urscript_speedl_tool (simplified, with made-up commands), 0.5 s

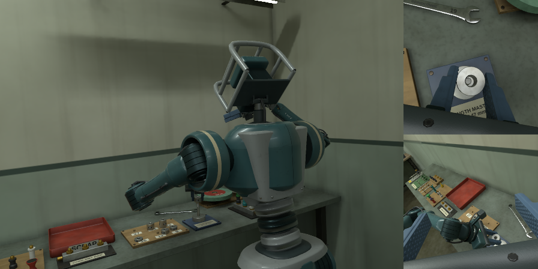R 114 33 1364, -95 32 3, 9 16 98, 110. L -44 398 1358, -4 83 56, 100 1 5, 33. Base. Camera 1365, 0 7 100, 100 6 0

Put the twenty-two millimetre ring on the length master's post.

right: speedl(in_tool([0.000, 0.000, 0.000, 0.00, 0.00, 0.00]), a=5)
right: rq_move(0)
left: speedl(in_tool([-0.039, -0.001, 0.064, 0.00, 0.00, 0.00]), a=5)
left: rq_move(200)
set_base([0.000, 0.000, 0.000])
